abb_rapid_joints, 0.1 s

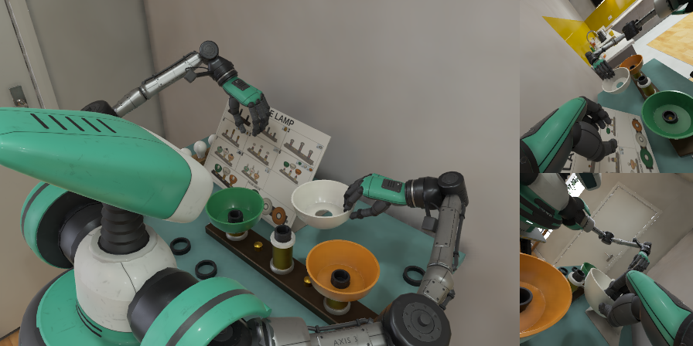R joints 88 38 -66 62 143 -94 -83, 532 -115 190, -15 50 -85, -34 78 52, 0, tips 17 42 123, 21 54 125, 4 51 125, -12 55 121, -27 64 109. L joints 109 55 -77 76 128 -86 -52, 539 228 273, 3 -15 -99, -17 97 -15, 27, tips 15 -25 125, 21 -68 125, 4 -67 125, -13 -68 122, -27 -71 109. Torso joints 226. Base. Camera -137 -504 823, 57 59 -57, 71 -70 -1
T_ROB_R: MoveAbsJ [87.7,37.6,-66.3,61.6,143.2,-93.5,-83.0], vmax, fine, tool0;
T_ROB_R: g_MoveTo 0.0;
T_ROB_R: Set_thumb [16.6,41.7,122.8];
T_ROB_R: Set_index [20.7,54.3,125.3];
T_ROB_R: Set_middle [4.3,51.2,125.0];
T_ROB_R: Set_ring [-12.2,54.7,120.9];
T_ROB_R: Set_little [-27.3,63.5,108.6];
T_ROB_L: MoveAbsJ [108.8,55.2,-76.7,76.0,128.1,-85.6,-52.3], vmax, fine, tool0;
T_ROB_L: g_MoveTo 27.3;
T_ROB_L: Set_thumb [15.2,-25.4,124.5];
T_ROB_L: Set_index [20.8,-67.9,125.4];
T_ROB_L: Set_middle [4.0,-67.4,125.2];
T_ROB_L: Set_ring [-12.6,-68.3,121.8];
T_ROB_L: Set_little [-27.3,-70.7,109.1];
Set_torso [226.3];
Set_base [0.0,0.0,0.0];

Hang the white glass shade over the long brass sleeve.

T_ROB_R: MoveAbsJ [88.1,34.9,-65.4,64.3,144.6,-98.8,-82.6], vmax, fine, tool0;
T_ROB_R: Set_thumb [20.0,77.5,102.0];
T_ROB_R: Set_index [19.3,29.6,112.2];
T_ROB_R: Set_middle [5.0,38.4,117.1];
T_ROB_R: Set_ring [-11.7,51.7,119.8];
T_ROB_R: Set_little [-27.4,63.6,108.6];
T_ROB_L: MoveAbsJ [108.8,55.2,-76.7,76.1,128.1,-85.5,-52.3], vmax, fine, tool0;
T_ROB_L: g_MoveTo 27.1;
T_ROB_L: Set_thumb [15.3,-25.3,124.4];
T_ROB_L: Set_index [20.8,-68.6,125.4];
T_ROB_L: Set_middle [3.5,-67.5,125.4];
T_ROB_L: Set_ring [-12.6,-68.9,121.6];
T_ROB_L: Set_little [-27.3,-70.5,109.1];
